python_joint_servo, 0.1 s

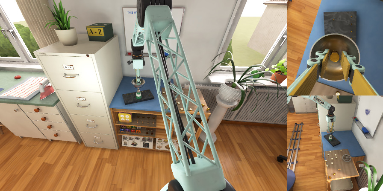R joints 20 50 76 0 54 94, 906 -317 212, 0 0 -100, 91 -41 0, 34. Torso joints 174. Base. Camera 53 164 817, 67 -42 -62, -54 -84 0
arm.servo_j([0.347, 0.865, 1.333, -0.002, 0.941, 1.646])
arm.gripper.move(0.034)
torso.move(0.174)
base.move(0.000, 0.000, 0.000)

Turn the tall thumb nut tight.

arm.servo_j([0.347, 0.865, 1.333, -0.002, 0.941, 1.648])
